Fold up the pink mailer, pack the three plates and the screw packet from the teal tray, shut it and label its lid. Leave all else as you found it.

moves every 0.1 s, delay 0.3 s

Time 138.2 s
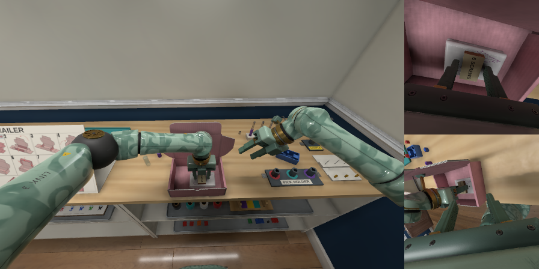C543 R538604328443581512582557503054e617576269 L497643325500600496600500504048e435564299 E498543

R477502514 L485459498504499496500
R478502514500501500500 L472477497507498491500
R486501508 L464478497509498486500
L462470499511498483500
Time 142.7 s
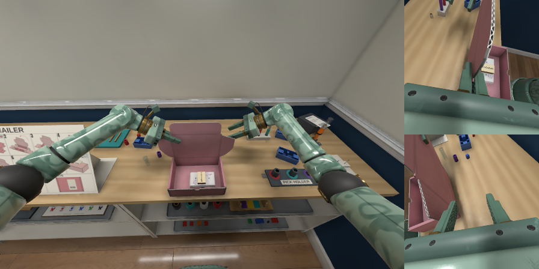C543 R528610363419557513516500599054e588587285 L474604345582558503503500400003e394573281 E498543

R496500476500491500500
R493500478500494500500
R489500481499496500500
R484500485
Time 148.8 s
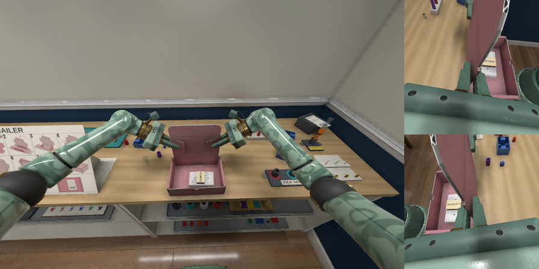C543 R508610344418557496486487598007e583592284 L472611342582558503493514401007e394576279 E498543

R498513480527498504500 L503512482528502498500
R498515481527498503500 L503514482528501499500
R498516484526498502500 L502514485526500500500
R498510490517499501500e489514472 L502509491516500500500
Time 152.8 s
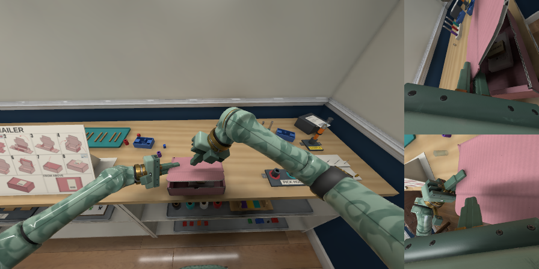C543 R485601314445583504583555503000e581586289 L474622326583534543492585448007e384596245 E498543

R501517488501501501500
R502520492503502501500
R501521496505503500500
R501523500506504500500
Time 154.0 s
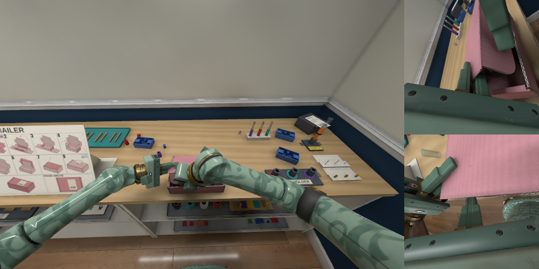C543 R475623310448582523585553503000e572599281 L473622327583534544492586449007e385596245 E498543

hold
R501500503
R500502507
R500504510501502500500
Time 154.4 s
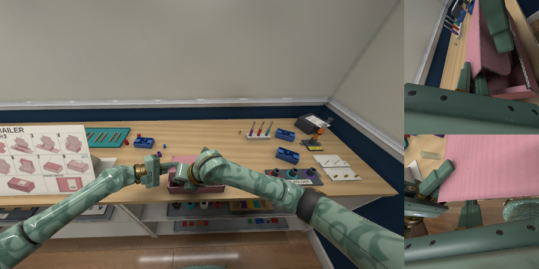C543 R475623310448582524585553503000e572599281 L473622327583534544492585449007e384596245 E498543

R501502509
hold
hold
hold
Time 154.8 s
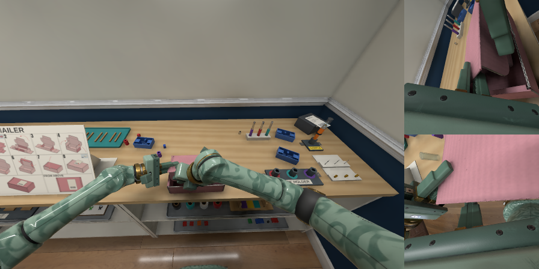C543 R475625311448582524585553502000e571600281 L473622327583534545492586449007e384596245 E498543

R503503505501501500500 L502505493504502500500
R504507504500500500500 L502509491509502500500
R504508503 L501511490510502500500
R503508502501500500500 L501512491510502501500e507511485
R502508502 L501513491511501501500
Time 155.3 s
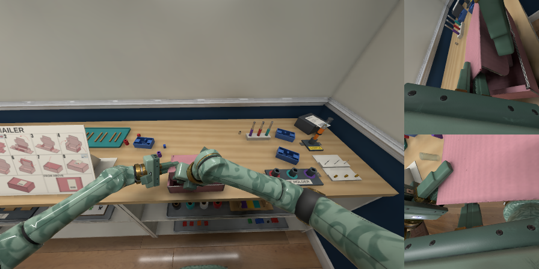C543 R475625311448582523585553502000e571600280 L473622327583533546492587452007e385597244 E498543

R501506502501500500500 L501512492510501501500
R501503503 L501509493506502501500
R501499503501501500500
R501498504
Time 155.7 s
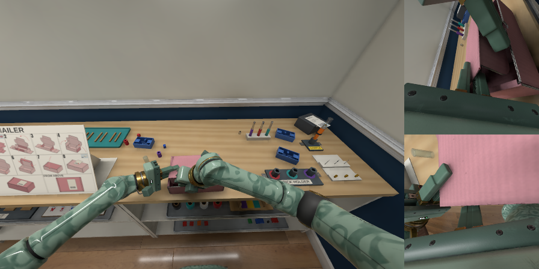C543 R475629310448582521585553503000e572601279 L473626325582524551492594467007e389603237 E498543

hold
R502495504
R507483500501501497500
R514471499501500493500
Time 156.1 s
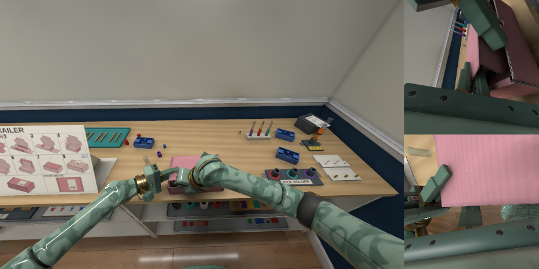C543 R475631310448583521585553503000e572601278 L473628325583521552492596473007e392605234 E498543

R519468506499499490500
R521473517498499488500
R519486527499500491500
R516498531 L500501499500501501511
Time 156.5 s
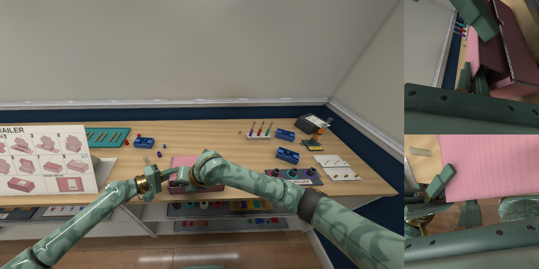C543 R478625309452585520587548503000e572598282 L473628325583521552492596473007e392605235 E498543

R512507524 L498501498
R507512513500500500500 L495499496
R503508505 L485496490499500500500
L475492485
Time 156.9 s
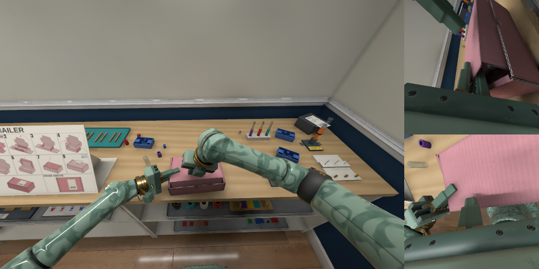C543 R486619319463591518593537503000e573590289 L473628324583522551491596473014e392605234 E498543

L471491483499500500500
R500501499 L472486485
R500507497 L479467495e473473497
R500514496 L486452505
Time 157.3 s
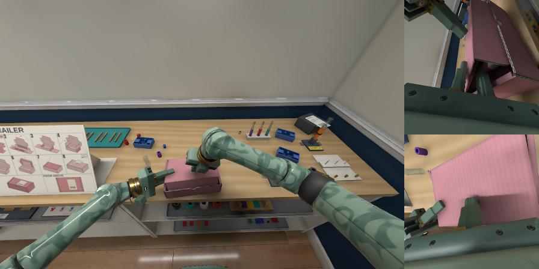C543 R488622322463591518593537503000e574591288 L467627320583523551491596472018e387602229 E498543

R500515496 L494466506
R501513497 L499487502
R501511498
R500510498
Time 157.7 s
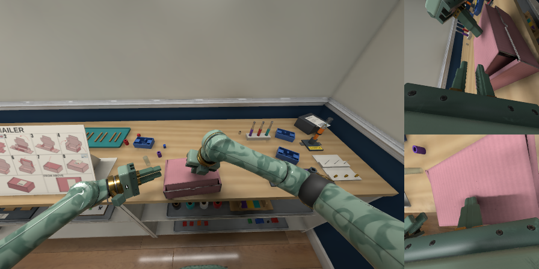C543 R488625321463591518593537503000e575592287 L457614318583523551491595471018e376591228 E498543

R500509499
R500509499
R500506499
hold
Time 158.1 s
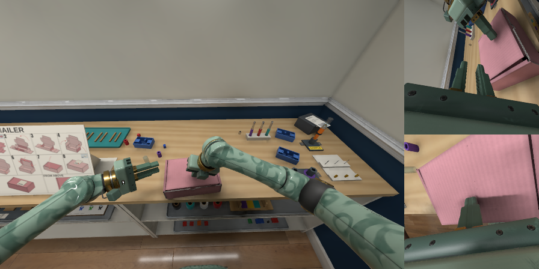C543 R488630321463591519593537503000e575595285 L457610318583523551491595471018e375589228 E498543

hold
R502486500
R506472502501501502510e507493504
R520469513508503511509
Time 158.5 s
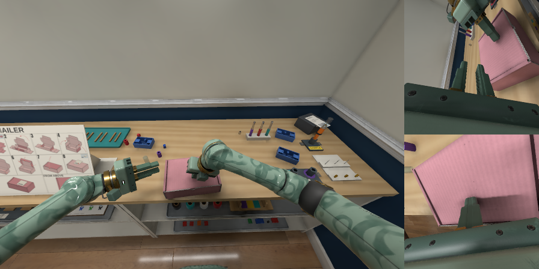C543 R488632321463591519593538503000e575596284 L457610318583523551491595471018e375590228 E498543

R536473523515505519515
R546477526516506521500
R550479525514507521514
R551482523512508521500
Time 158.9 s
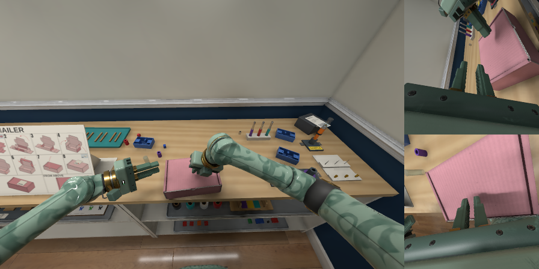C543 R492623323457587524590544503008e581594283 L457611318583523551491595471018e376590228 E498543

R553484521510509520505
R554487519508509519500
R556490517506509518500
R557493514504510516500
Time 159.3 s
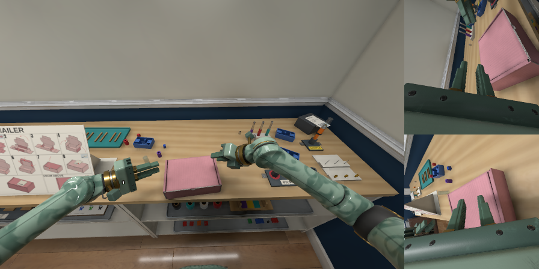C543 R513614334437563545572569506023e604595265 L457610318583523551491595471018e375590228 E498543

R559495513502510515500e526478474
R560499511500511513500e519483476
R559502510498512511500e511492476
R559505507496512510500
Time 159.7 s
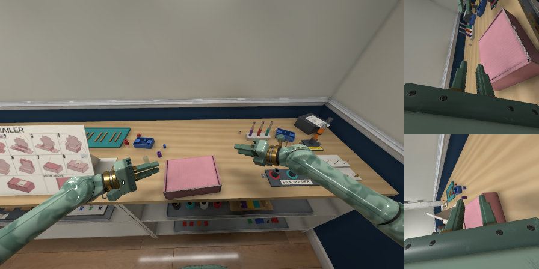C543 R537610341430541559553585503028e619587251 L457610318583523551491595471018e375590228 E498543

R559507505496513509500
R559510503495513507500
R559512502493514505500
R559514501492515503500
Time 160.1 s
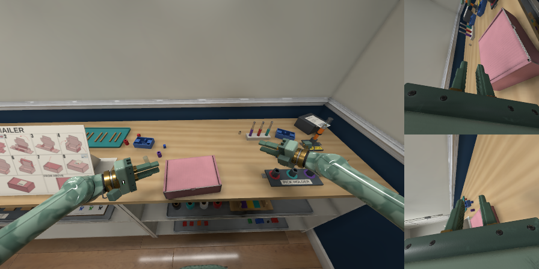C543 R563611346435531570536593492028e625583240 L457611318583523551491595471018e375590228 E498543

R559516500492515502500
R559518498491516501500
R555518497491515500500
R534512497495510500500
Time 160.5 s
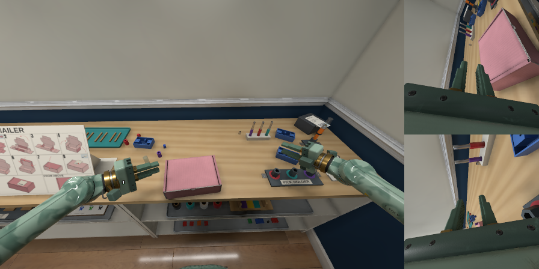C543 R590616347449533579526594477028e626581233 L457611318583523551491595471018e375590228 E498543

R511504499498504500500
hold
R499500500
hold
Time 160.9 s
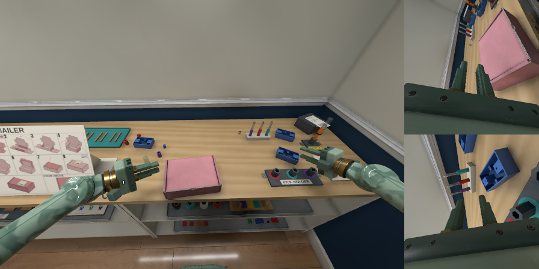C543 R611622346464542584518591463028e628578231 L457611318583523551491595471018e375590228 E498543

B502494500
B506483500
B509471500
B512460500
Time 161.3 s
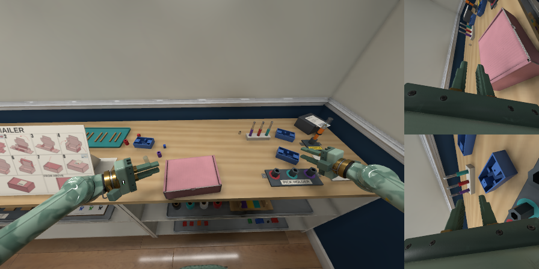C543 R612623346465542584518591462028e629577231 L457611318583523551491595471018e375590228 E498543

B515451499
B518446499
L500500500499500500500 B519442500
B519441500
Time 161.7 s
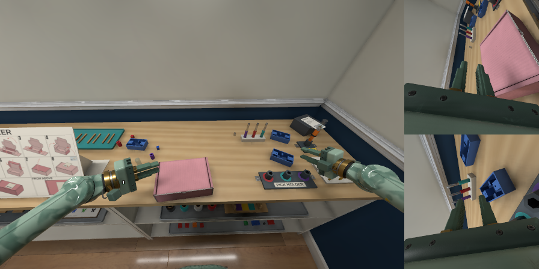C543 R612623346465542584518591462028e629577231 L457611318583523551491595471018e376590228 E498543

B518443500
B517447499
B515453499
B512462500
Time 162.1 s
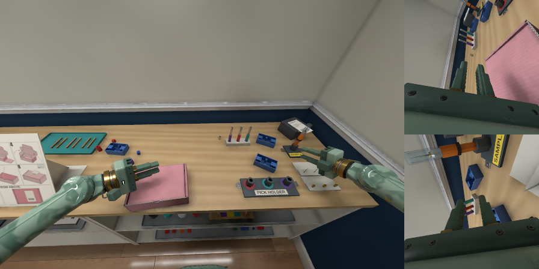C543 R612623346465542584518591462028e629577231 L457611318583523550491595471018e375589228 E498543

B509472500
B505484500
hold
hold
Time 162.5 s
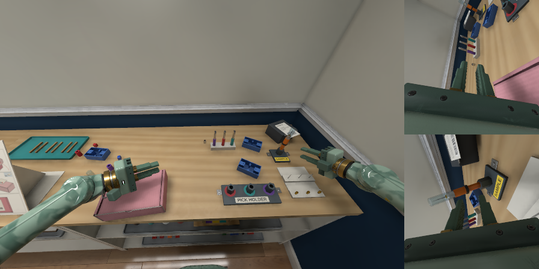C543 R611623346465542583518591462028e628577231 L457611318583524550491595470018e374589228 E498543

R505502516503505500500 B500500500
R514506533506509500500
R517507541508511500500
R515507540508511500500
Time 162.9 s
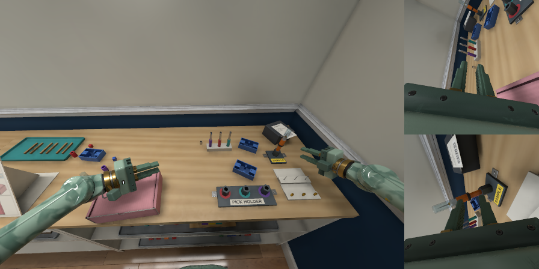C543 R612623346465542584518591462028e629577231 L457611318583523550491595471018e375589229 E498543

R515506539508511500500
R514506536507511500500
R509504522504507500500
R503501507
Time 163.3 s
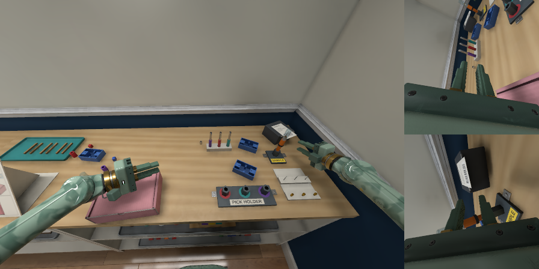C543 R617626362477533592513594469028e620589242 L457611318583524550491595471018e375589228 E498543

R501499500
hold
hold
hold
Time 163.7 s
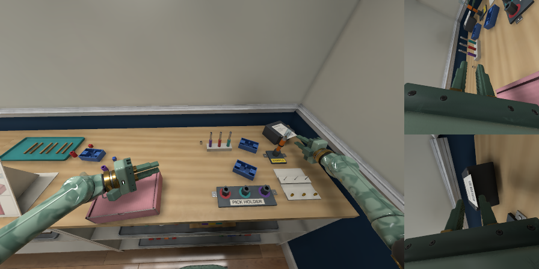C543 R621628372486527595510596474028e612595251 L457611318583524550491595471018e375589228 E498543

hold
R501499500
hold
hold
hold
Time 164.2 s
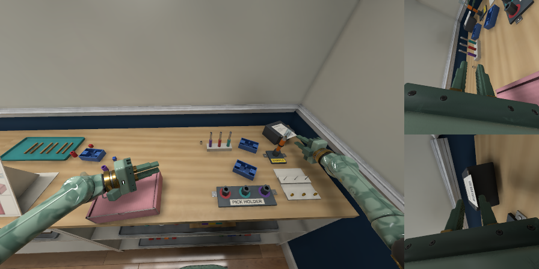C543 R621628372487527595510596474028e612595251 L457611318583523550491595471018e375589228 E498543

R499505514
R497510527
R495510528
R496506520500500500500
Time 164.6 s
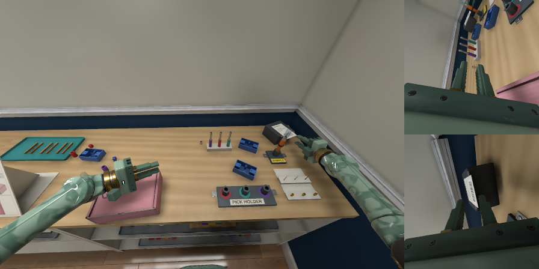C543 R621628372487527595510596474028e612595252 L457611318583523550491595471018e375589228 E498543

R498502510
R499501503500500500494
hold
R500499500500500500494
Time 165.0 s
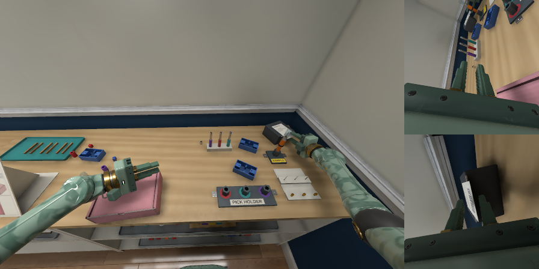C543 R620632383486527595510596474028e602596266 L457611318583523550491595471018e375589228 E498543

hold
R501499499500500500494
hold
R500500500500500500497
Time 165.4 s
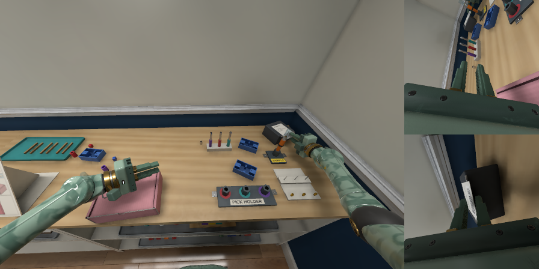C543 R620632384486527595510596474016e601595267 L457611318583523550491595471018e375589228 E498543

hold
R500499500500500500497
hold
R500505499
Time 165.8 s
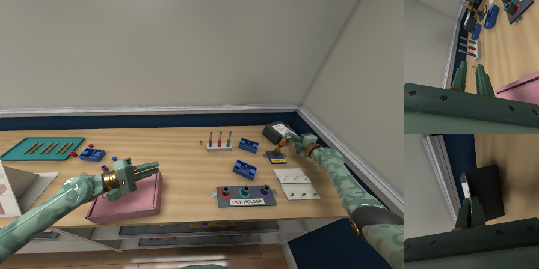C543 R620632384486527595510596474004e601595267 L457611318583523550491595471018e375589228 E498543

hold
hold
R504501490
R507496481
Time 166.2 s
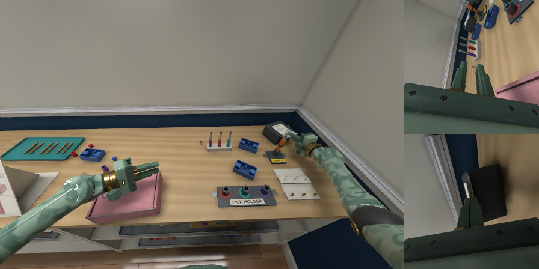C543 R620631384486526596509596476000e601595267 L457611318583523550491595471018e375589229 E498543

R509485474
R506474475
R503473474e536479464
R502476471500501500500e536474463
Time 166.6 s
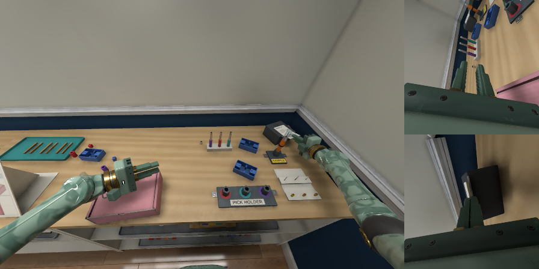C543 R621630380486526595509596475000e605596262 L457611318583523550491595470018e375589228 E498543

R503480463
R503483458501501500500
R499485457504503500500
R495486457508505500500
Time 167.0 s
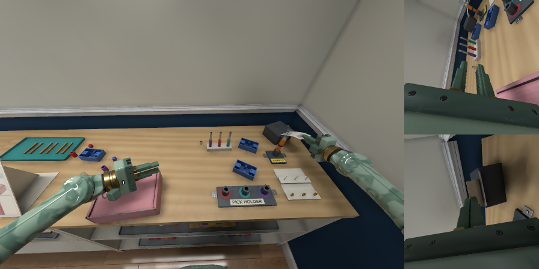C543 R624618366488527596509596474000e620588246 L457611318583523550491595471018e375589228 E498543

R495487457510506500500
R498487458509506500500
R501491473506504500500
hold
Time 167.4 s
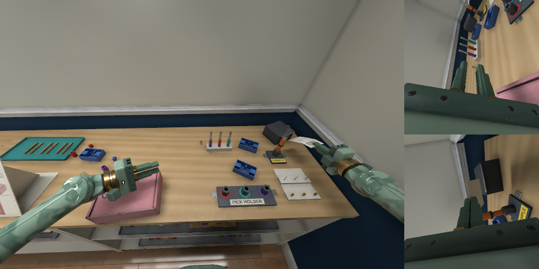C543 R623612347493520598508598480000e626582226 L457611318583523550491595471018e375589228 E498543

hold
hold
hold
hold
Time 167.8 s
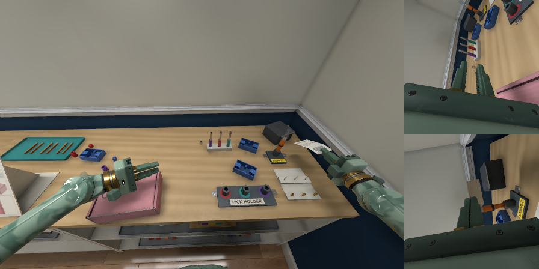C543 R622610338497513599507599487000e621587213 L457611318583523550491595471018e375589229 E498543

R501500499
hold
hold
hold
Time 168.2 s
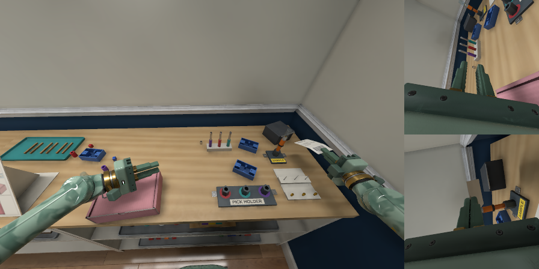C543 R623610338497513599507599487000e621588213 L457610318583523550491595471018e375589229 E498543

B499501500
B496505500
B492510500
B488515500
B484520500
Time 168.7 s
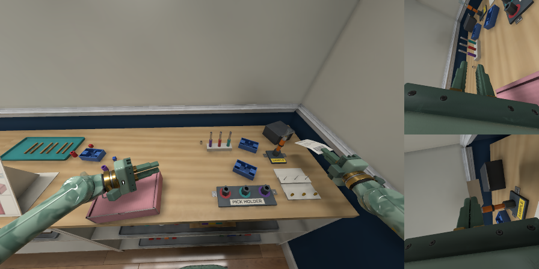C543 R623610338497513599507599487000e621588213 L457611318583524550491595471018e375589228 E498543

B480525500
B476529500
B473532500
B472534500
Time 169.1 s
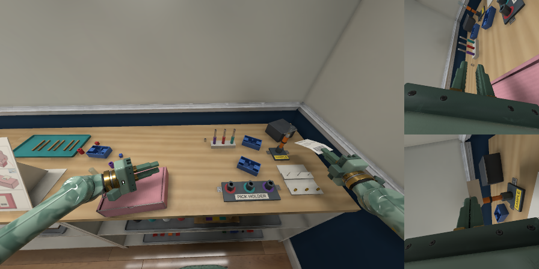C543 R623610338497513599507599487000e622588214 L457611318583524550491595471018e376589229 E498543

B471536500
B469538500
B468539500
B468539500
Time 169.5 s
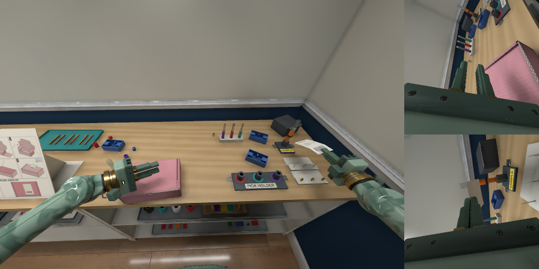C543 R623610338497513599507599487000e623588215 L457610318583523550491595471018e377589230 E498543

B469538500
B471536500
B473534500
B475531500
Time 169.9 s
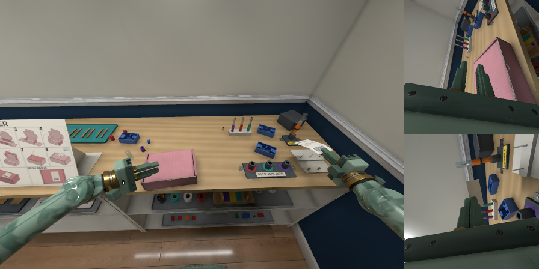C543 R623609338497513599507599487000e623588215 L457610318583523550491595471018e377589231 E498543

B477527500
B481523500
B485519500
B489514500
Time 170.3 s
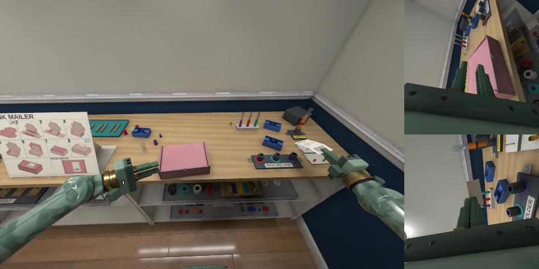C543 R623609338497513599507599487000e622588214 L457611318583523550491595471018e377589230 E498543

B493508500
hold
hold
hold
